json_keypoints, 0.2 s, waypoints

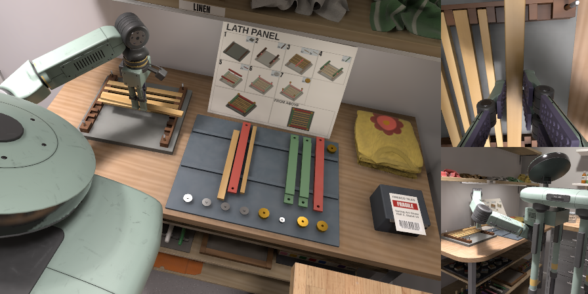R 665 91 905, 0 0 -100, -100 -6 0, 19. Base. Camera -45 -306 1682, 62 12 -77, 28 -96 8
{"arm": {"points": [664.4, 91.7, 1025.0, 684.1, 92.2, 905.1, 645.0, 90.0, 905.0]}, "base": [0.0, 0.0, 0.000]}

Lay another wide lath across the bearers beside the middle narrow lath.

{"arm": {"points": [668.3, 121.4, 1007.0, 683.0, 123.5, 887.1, 654.1, 120.1, 887.0]}, "base": [0.3, -0.2, 0.000]}
